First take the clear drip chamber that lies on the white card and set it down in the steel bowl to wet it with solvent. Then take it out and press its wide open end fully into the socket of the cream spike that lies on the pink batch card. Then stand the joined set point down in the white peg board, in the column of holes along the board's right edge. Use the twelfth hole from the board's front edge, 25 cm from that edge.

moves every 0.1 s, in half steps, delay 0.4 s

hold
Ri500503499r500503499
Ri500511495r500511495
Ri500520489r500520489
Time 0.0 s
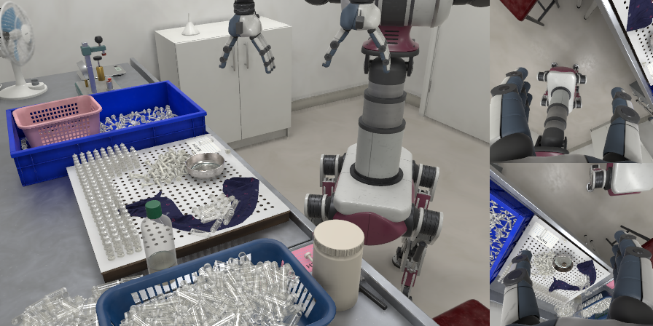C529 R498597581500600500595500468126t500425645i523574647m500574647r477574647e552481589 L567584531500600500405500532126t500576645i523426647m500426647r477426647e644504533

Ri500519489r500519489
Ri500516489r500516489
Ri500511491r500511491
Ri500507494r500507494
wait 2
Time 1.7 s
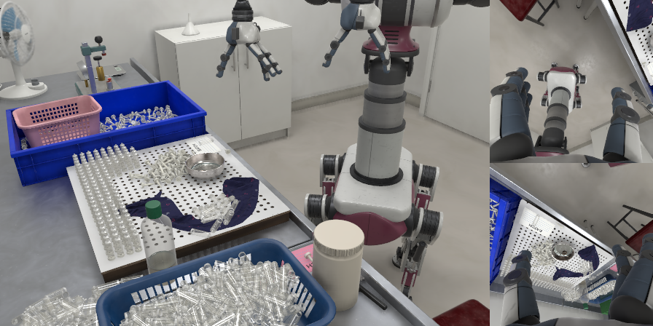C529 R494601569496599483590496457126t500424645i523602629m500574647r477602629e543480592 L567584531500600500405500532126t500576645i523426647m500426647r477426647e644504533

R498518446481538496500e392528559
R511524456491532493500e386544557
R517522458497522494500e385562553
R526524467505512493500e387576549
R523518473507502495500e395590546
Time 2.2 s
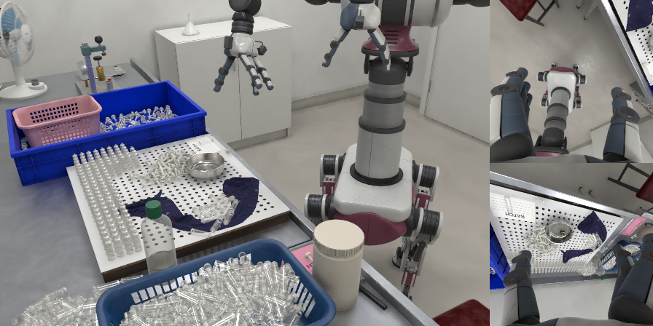C529 R490606551485592464571484431126t500424645i523602629m500574647r477602629e523481602 L567584531500600500405500532126t500576645i523426647m500426647r477426647e644504533

R514510480510498497500e403598547
R501500490510498497500e414604554
R484492504509500495500e425606563
R466484520511504495500e437604569
R452478538513506494500e452600572
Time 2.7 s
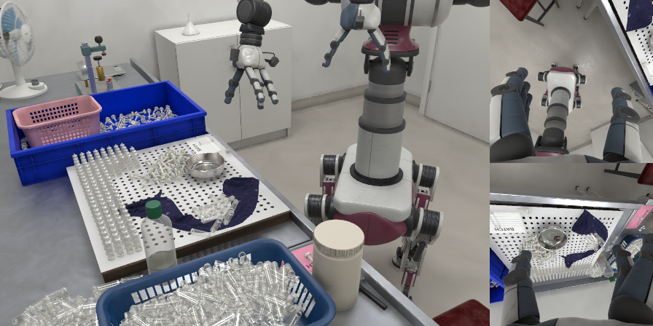C529 R496611542485593468560483422126t500424645i523602629m500574647r477602629e495498614 L567584531500600500405500532126t500576645i523426647m500426647r477426647e644504533

R444476553515508494500e464594575
R439476565515510494500e475588577
R436478576517510492500e484576576
R437480586517510492500e494564569
R443482587515510492500e499554566
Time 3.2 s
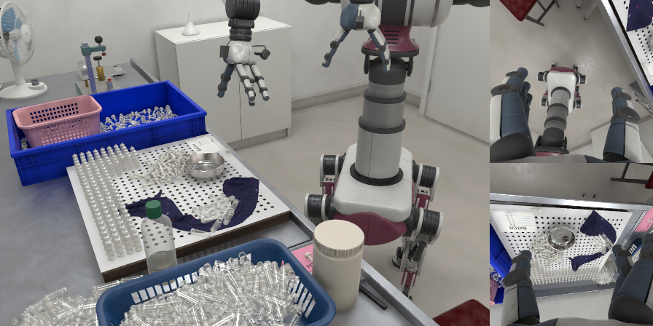C529 R488608547489597478558489419126t500424645i523602629m500574647r477602629e476524630 L567584531500600500405500532126t500576645i523426647m500426647r477426647e644504533

R451484584515510492500e503546560
R460486577513508492500
R469490566511508493500
R478492551509506495500
R486494536508504497500
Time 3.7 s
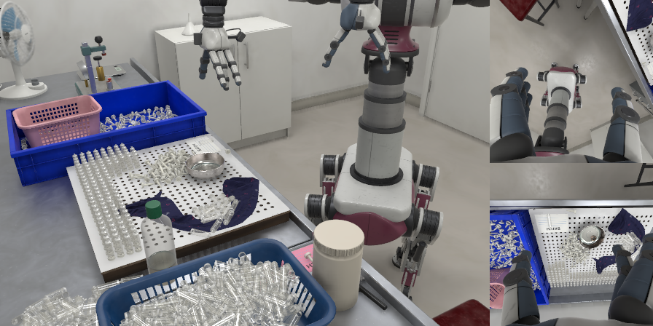C529 R473602568495600492550496413126t500424645i523602629m500574647r477602629e473544650 L567584531500600500405500532126t500576645i523426647m500426647r477426647e644505533

R492496519
hold
hold
hold
hold
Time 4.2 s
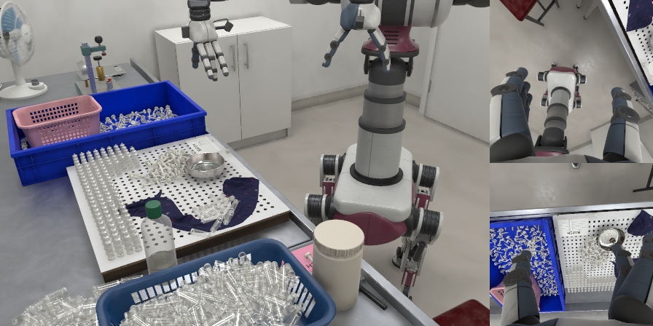C529 R466600582500600500545500411126t500424645i523602629m500574647r477602629e475552660 L567584531500600500405500532126t500576645i523426647m500426647r477426647e644505533

hold
L498500498
L493502491496500504500
L484506482493500509500
L475508471487502513500
L463510462484504520500
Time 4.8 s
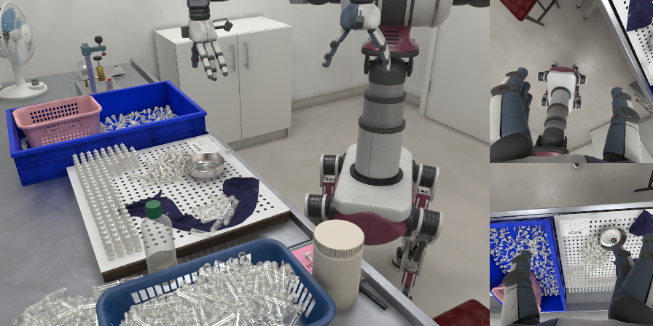C529 R466600582500600500545500411126t500424645i523602629m500574647r477602629e475552661 L567584531500600500405500532126t500576645i523426647m500426647r477426647e644505533

L454510453481506524500
L445506444477508529500
L435500439472510535500
L427494440470516540500
L423488442469522542500
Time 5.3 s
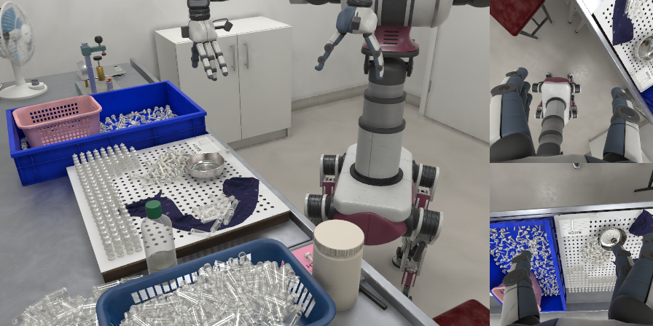C529 R466600582500600500545500411126t500424645i523602629m500574647r477602629e475552661 L560586524488599491406492534126t500576645i523426647m500426647r477426647e643505533

L420480451467528544500
L418476465467536546500
L420472485469544546500e498508496
L426472506470552542500e496510496
L437476531472560537500e495512494
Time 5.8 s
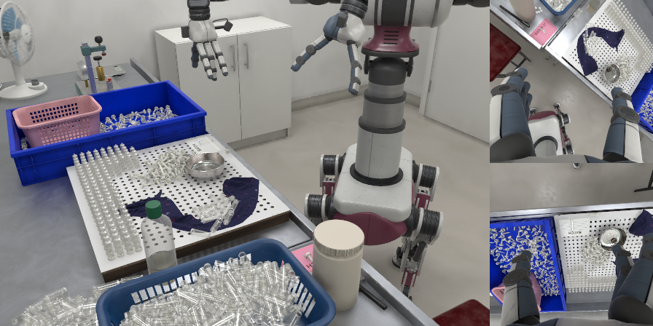C529 R466600582500600500545500411126t500424645i523602629m500574647r477602629e475552661 L542584508456585472418474551126t500576645i523426647m500426647r477426647e642508531

L452482554476568533500e497514494
L471478564475574527500e503510494
L490468557470570519500e506500497
L510466549467568510500e510490501
L522472538462562502500e512490501
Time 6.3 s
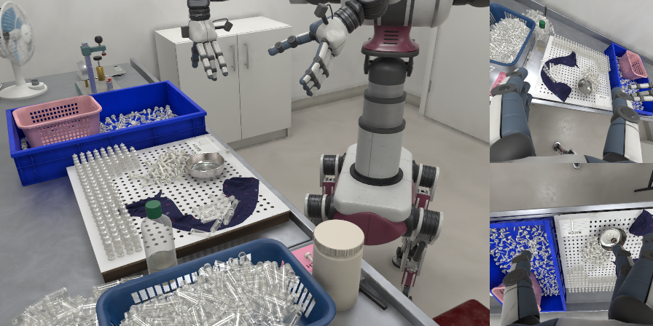C529 R466600582500600500545500411126t500424645i523602629m500574647r477602629e475552661 L523578509419556482460469586126t500576645i523426647m500426647r477426647e641511530

L533488526459556495500e514490500
L542502515456552489500e512490501
L551512504456550483500e512490501
L559522491457546477500e512494499
L566528474457540473500e510494499
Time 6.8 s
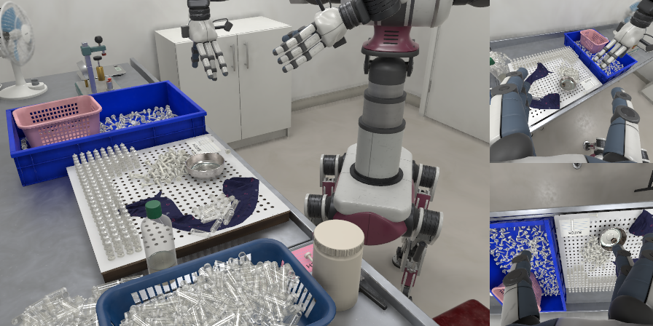C529 R466600583500600500545500411126t500424645i523602629m500574647r477602629e475552661 L523571523414548519519495598126t500576645i523426647m500426647r477426647e642510530

L570530460458534469500e510494501
L573528449458530467500e508494501
L572524440458524467500e510494501
L571516434460518466500e504490504
L569510432462512466500e504492504
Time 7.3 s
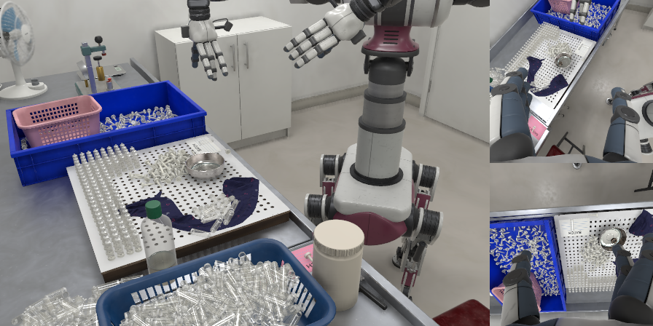C529 R466600582500600500545500411126t500424645i523602629m500574647r477602629e475552661 L538576521435571528558523578126t500576645i523426647m500426647r477426647e646508530

L563504431464510468500e506496501
L559500433469506471500e504496502
L551494438471504475500e504494502
L544492447475502479500e504496502
L535492456480500482500e504498502
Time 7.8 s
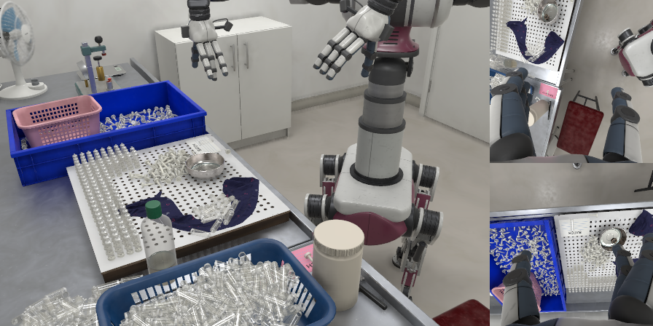C529 R466600582500600500545500411126t500424645i523602629m500574647r477602629e475552661 L557581504464593508578526557126t500576645i523426647m500426647r477426647e649507530

L528494467484500486500e502496504
L519492476489500491500e500496502
L511496487493500495500
hold
hold
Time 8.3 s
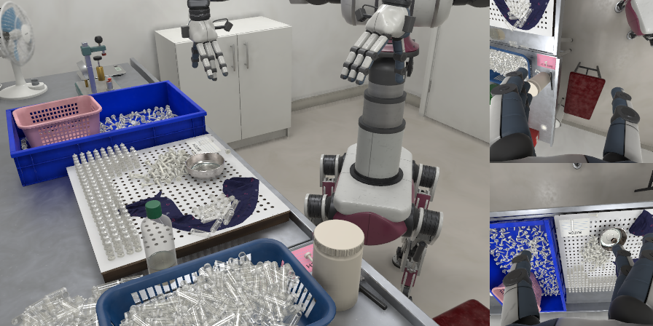C529 R466600582500600500545500411126t500424645i523602629m500574647r477602629e475552661 L570579490482598488584522550126t500576645i523426647m500426647r477426647e651506530

hold
hold
hold
R500510500e500510500 L500510500e491496509
R500524500e500526498 L500526500e484498516
R500540500e498544496 L500540498e481510514
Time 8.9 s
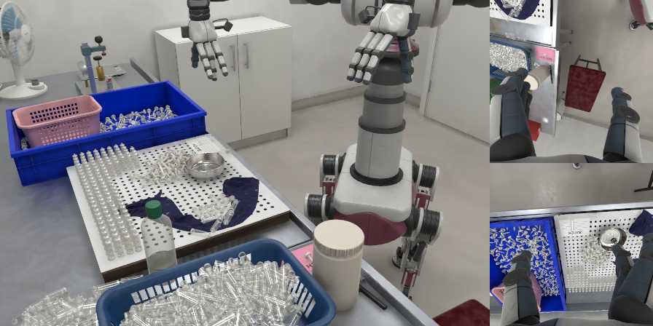C529 R466600582500600500545500411126t500424645i523602629m500574647r477602629e475552661 L572579487486598484585521549126t500576645i523426647m500426647r477426647e650506530

R500550498502500498500e498556496 L498552498502500500500e481520510
R500560498e498562496 L500562496e479526506
R500560498e500562496 L500564498502500500500e482528502
R500554500e500558498 L500554500e486528498
R500546500e500558496 L500546500e490526497
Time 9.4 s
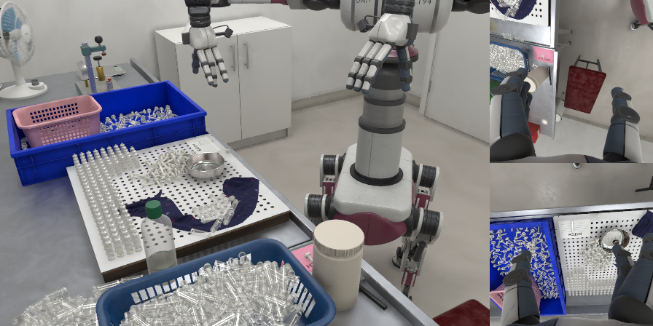C529 R466606582500600501545501411126t500424645i523602629m500574647r477602629e475556661 L572585487486598484585521549126t500576645i523426647m500426647r477426647e648506532

R500546500502500500500e500560496 L500546500e489526495
R500544500e499560494 L500546500e489526495
R500544500e500560496 L500544498e491524495
R500542500e502560498 L500540500e491524495
R500540500e502558498 L500538500e490522499
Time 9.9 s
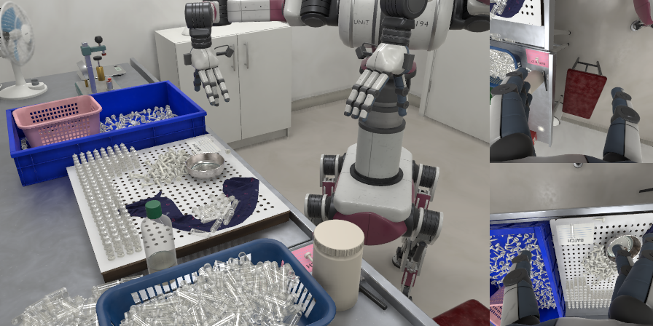C529 R466620582501600501545501411126t500424645i523602629m500574647r477602629e474572660 L572600487486598485585520549126t500576645i523426647m500426647r477426647e644513533

R500538502e504558500 L500534502e490518501
R500530502498500500500e504552500 L500524504e493512507
Re502540502 L502508504498500500500e495504513
R500502502498500500500 L502498504e496498515
L500494502498500500500e497496508
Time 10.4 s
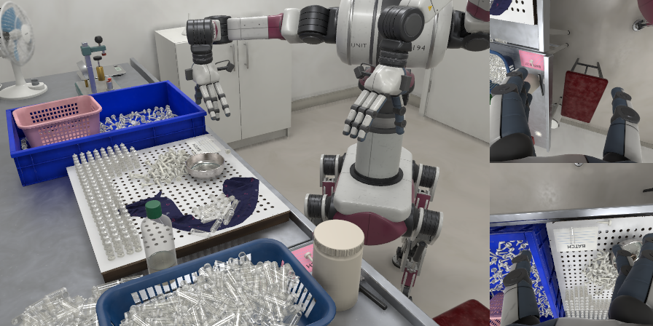C529 R466631582501600502545501411126t500424645i523602629m500574647r477602629e474588659 L571612487486598485585520549126t500576645i523426647m500426647r477426647e642519532

hold
hold
hold
R500506498t500502500m500498500 L500504498t500497500i500503500m500503500r500503500
R498508498500500502500t500511500m500489500 Lt500489500i500511500m500511500r500511500
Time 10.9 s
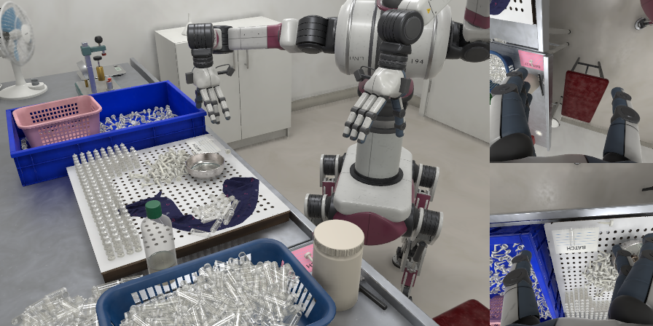C529 R466633583500600500545500411126t500424645i523602629m500574647r477602629e475596659 L572612487485597483585521549126t500576645i523426647m500426647r477426647e641520535

R496510496t500512500m500488500 Lt500488500i500512500m500512500r500512500
R495512494500502500500t500510499m500489499 Lt500490500i500511500m500511500r500511500
R496518496t500508499m500490499 Lt500492500i500511500m500511500r500511500
R498522498t500507500m500489500 Lt500494500i500511500m500511500r500511500
R498528498t500506500m500488500 Lt500494500i500511500m500511500r500511500
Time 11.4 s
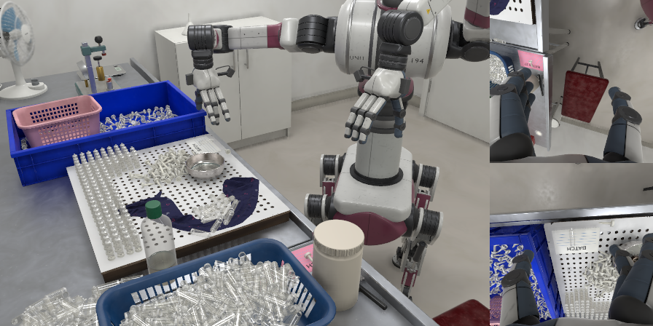C529 R466635582500600500545500411117t500431646i523602629m500566647r477602629e475596659 L572613487485598483585521549117t500569645i523434647m500434647r477434647e641520534

R498530498t500506500m500488500 Lt500494500i500511500m500511500r500511500
R498530500t500508500m500488500 Lt500492499i500511500m500511500r500511500
R498530500t500508500m500488500 Lt500491499i500511500m500511500r500511500
R500532500t500509500m500488500 Lt500490500i500512500m500512500r500512500
R500532500t500509500m500488500 Lt500490500i500512500m500512500r500512500
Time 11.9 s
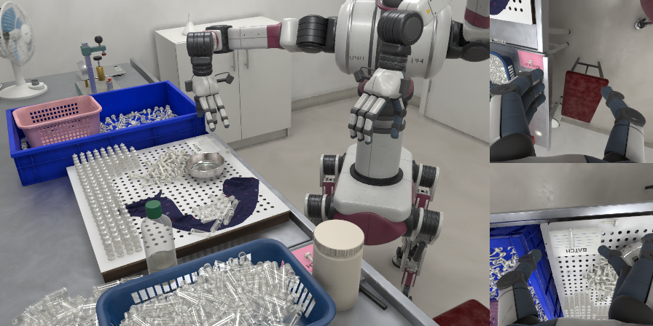C529 R465640581500600500544500410088t500442645i523602629m500549647r477602629e475596659 L572613487485598483585521549089t500558646i523451647m500451647r477451647e641520534

R498530500t500509500m500488500 Lt500490500i500512500m500512500r500512500
R498528500t500509500m500488500 Lt500490500i500511500m500511500r500511500
R500518500t500509500m500495500 Lt500489500i500506500m500506500r500506500
Rt500511500m500496500 Lt500488500i500504500m500504500r500504500
Rt500512499 Lt500488500
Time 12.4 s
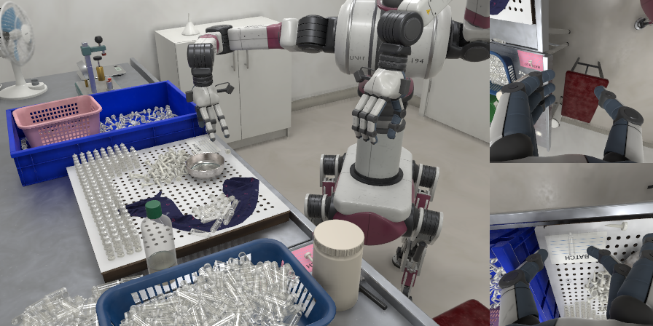C529 R465648581500600500544500410060t500453645i523602629m500531647r477602629e476596660 L572613487485598483585521549060t500546645i523468647m500468647r477468647e641520534

Rt500512499m500498500 Lt500497499i500503499m500503499r500503499
Rt500503500m500498500 Lt500490497i500506498m500506498r500506498
Rt500507498i500498502m500487496r500498502 Lt500497500i500501500m500501500r500501500
Rt500504500i500501500m500499500r500501500 Lt500491498i500503499m500503499r500503499
Rt500505500m500503501 Lt500498501i500497501m500497501r500497501
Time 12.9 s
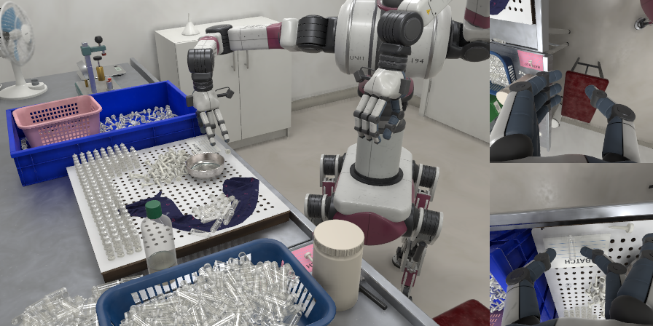C529 R464651581500600500544500410036t500468645i523602629m500522647r477602629e476596660 L572613487485598483585521549036t500530645i523477647m500477647r477477647e641520534

R500510500t500504501
R500524500t500505499i500499501m500493498r500499501 Lt500501501
R500532500t500502500i500501499m500501500r500501499
R500528500
R500518500
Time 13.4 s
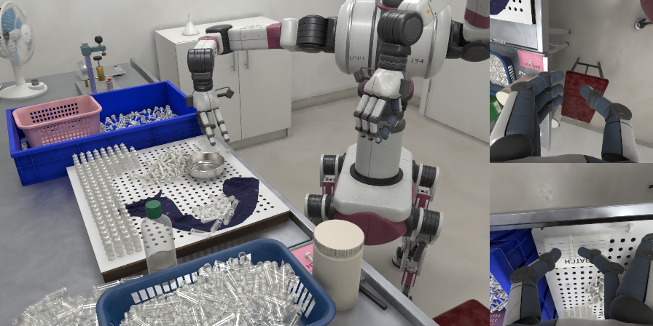C529 R464651581500600500544500410026t500475645i523602630m500519646r477602630e476596660 L572613487485598483585521549027t500524644i523479646m500479646r477479646e641520534

R500508500
Rm500503501
Rt500499501
Rm500504501
Rt500503501m500498501
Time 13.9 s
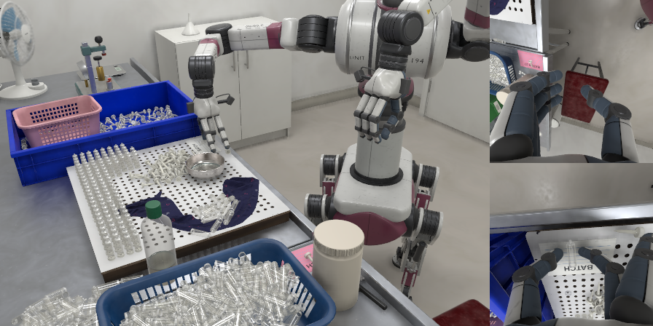C529 R464656581500600500544500410023t500478644i523601630m500519646r477601630e476596660 L572613487485598483585521549029t500524645i523477647m500477647r477477647e641520534

Rt500504501m500497501
hold
Rt500506500m500495500
Rm500495500
Rt500506499m500495500
Rt500507499m500495500
hold
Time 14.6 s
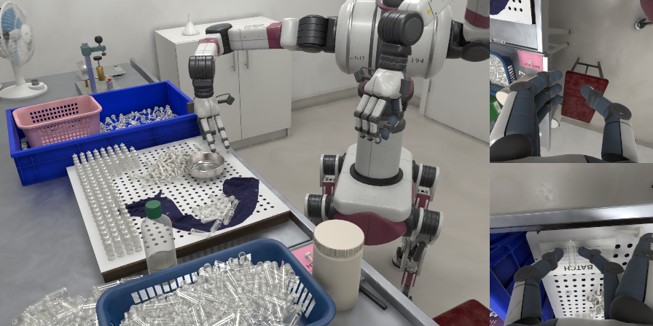C529 R464656581499600501544501410021t500478645i523601631m500518647r477601631e476596660 L572613487485598483585521549029t500524645i523477647m500477647r477477647e641520534

hold
Rt500506500
Rt500503499i500501499m500496499r500501499
Rt500507497i500499501m500488495r500499501
Rt500512495i500496504m500482491r500496504
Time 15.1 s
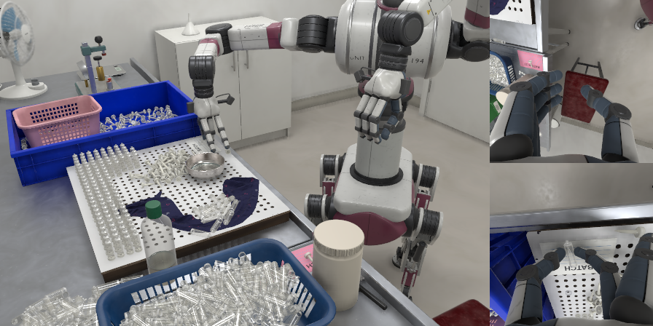C529 R464656581499600501544501410011t500482645i523601631m500511647r477601631e475596660 L572613487485598483585521549029t500524645i523477647m500477647r477477647e641520534

Rt500513495i500493506m500482491r500493506
Ri500493506m500484492r500493506
Ri500494505r500494505
Ri500493505r500495504
hold
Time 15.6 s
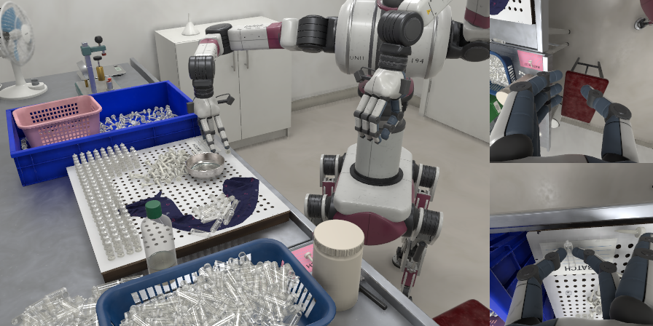C529 R464656581499600501544501410007t500484645i523599632m500508646r477599632e476596660 L572613487485598483585521549029t500524645i523477647m500477647r477477647e641520534

hold
Ri500493505r500499501
hold
hold
R500480500
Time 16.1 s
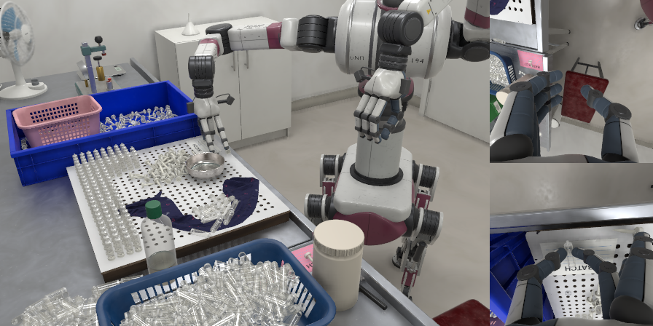C529 R464656581500600500544500410006t500484644i523595636m500508645r477590639e476596660 L572613487485598483585521549029t500524645i523477647m500477647r477477647e641520534

R500448498
R501422492500492502500
R502416486500482502500
R501432476502472500500
R500454468502466500500
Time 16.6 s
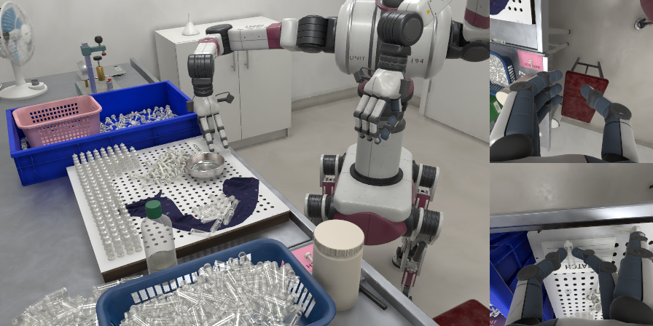C529 R464654581500600500544500410006t500484644i523590639m500508646r477589640e476597660 L572613487486598484585521549029t500524645i523477647m500477647r477477647e641520534

R500470464500462500500
R500478466500460500500
R500482466500460500500
R500484466500460500500
R502484466500462500500
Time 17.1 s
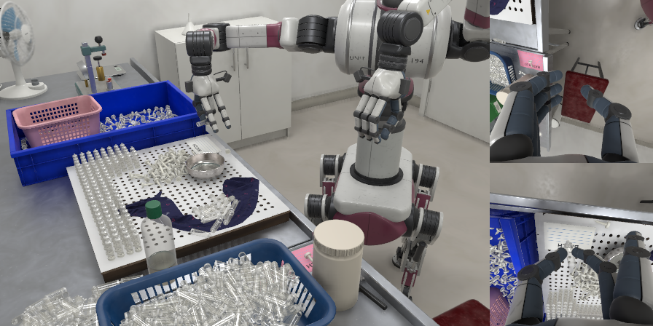C529 R465637576499600500562500422006t500484645i523588641m500508646r477589640e473593655 L572613487485598483585521549029t500524645i523477647m500477647r477477647e641520534

R502486466500462500500
R500486466500460500500
R500486466500460500500
R502484466500462500500
R502484466500462500500
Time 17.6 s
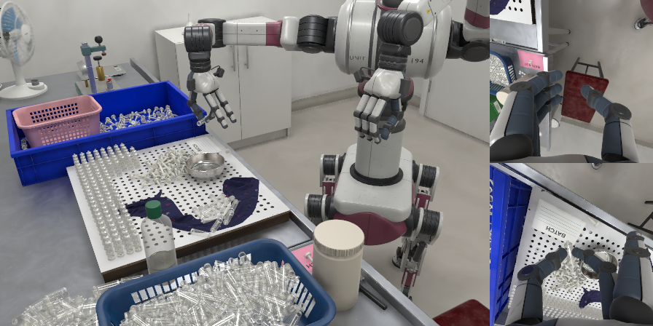C529 R465632567500600500586500448006t500484645i523588641m500508646r477589640e470588646 L572613487485598483585521549029t500524645i523477647m500477647r477477647e641520534

R500484466498460500500
R500486466498460500500
R502486466500462500500
R502484466500462500500
R500484466500460500500
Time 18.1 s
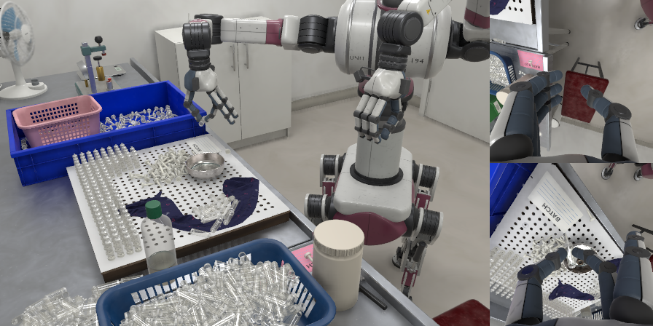C529 R465628558500600500598500482006t500484645i523588641m500508646r477589640e467582637 L572613487485598483585521549029t500524645i523477647m500477647r477477647e641520534

R500484466500460500500
R502486466500462500500
R502486466498462500500e500490466
R500484466498462500500e500492466
R500486468500462500500
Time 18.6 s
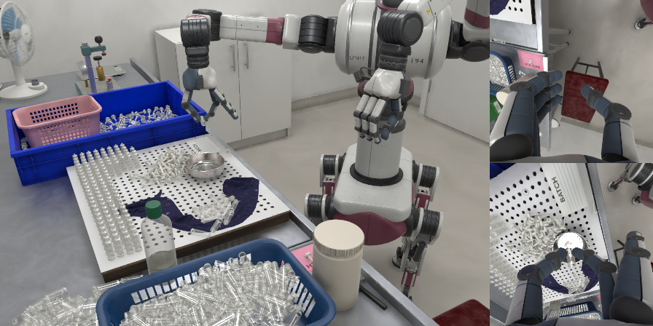C529 R466624549500600500598500517006t500484645i523588641m500508646r477589640e467577629 L572613487485598483585521549029t500524645i523477647m500477647r477477647e641520534

R501486472500468500500
R502490480500476500500
R501496490498486502500
R500500496
R500500500500500500500
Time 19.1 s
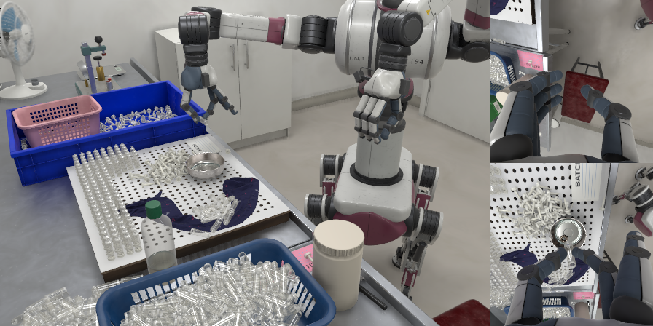C529 R466620540500600500587500550006t500484645i523588641m500508646r477589640e467574620 L572613487485598483585521549029t500524645i523477647m500477647r477477647e641520534

hold
R500500500
R500508498 L500508498
R500524498502500500500e498506496 L500526498502500500500e488514497
R498544496504500500500e493520493 L500546496504500498500e485528492
